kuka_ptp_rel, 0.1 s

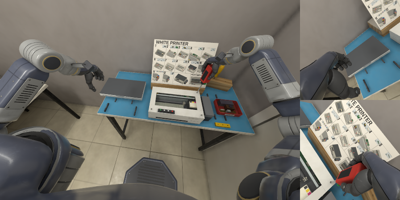R joints 45 81 -64 72 74 -75 -3, 623 -249 1052, -1 -1 -100, 91 42 -2, 38, tips 17 18 125, 21 71 125, 3 70 125, -12 71 122, -28 65 109. L joints 81 81 -64 115 74 -85 28, 438 331 1073, 0 0 -100, -100 0 0, 65, tips 15 -7 124, 21 -86 126, 3 -87 125, -12 -87 122, -27 -88 109. Torso joints 578. Base. Camera 106 12 1431, 60 9 -80, 15 -99 0

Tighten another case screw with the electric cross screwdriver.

R: PTP_REL {A1 -0.01, A2 0.21, A3 0.17, A4 0.02, A5 0.10, A6 -0.23, A7 0.05}
R: GRIP(22.3)
R: SET_thumb({thumb_x -0.1, thumb_y 2.0, thumb_z -1.0})
R: SET_index({index_x 0.0, index_y -1.0, index_z -1.0})
R: SET_middle({middle_x -0.1, middle_y -1.3, middle_z -1.0})
R: SET_ring({ring_x 0.0, ring_y -1.4, ring_z 0.1})
L: PTP_REL {A1 0.05, A2 -0.01, A3 0.03, A4 0.04, A5 0.02, A6 -0.01, A7 -0.01}
L: GRIP(65.0)
